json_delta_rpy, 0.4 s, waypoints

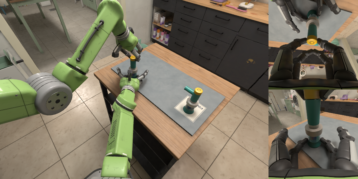R 556 296 46, 72 67 -21, 68 -73 -1, 126, tips 18 -78 145, 18 74 147, -18 29 150, -18 -24 150. L 578 307 151, 49 11 -87, -22 98 0, 21, tips 18 15 146, 18 -23 145, -18 -5 145, -18 5 145. Base. Camera 211 -125 528, 43 51 -75, 76 -65 0

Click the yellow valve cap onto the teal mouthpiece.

{"right": {"position": {"x": 0.8, "y": 0.5, "z": -0.6}, "index": {"index_x": 0.0, "index_y": -0.4, "index_z": -0.8}, "middle": {"middle_x": 0.0, "middle_y": -4.5, "middle_z": -0.5}, "ring": {"ring_x": 0.0, "ring_y": 3.8, "ring_z": -0.7}}, "left": {"position": {"x": 0.5, "y": 0.5, "z": -5.4}, "rotation": {"roll": 0.0, "pitch": 0.2, "yaw": 0.0}, "grip": 0.05, "thumb": {"thumb_x": 0.8, "thumb_y": -35.6, "thumb_z": -22.4}, "index": {"index_x": 0.0, "index_y": 49.9, "index_z": -32.1}, "middle": {"middle_x": 0.0, "middle_y": 44.2, "middle_z": -39.2}, "ring": {"ring_x": 0.0, "ring_y": -44.3, "ring_z": -39.3}}}
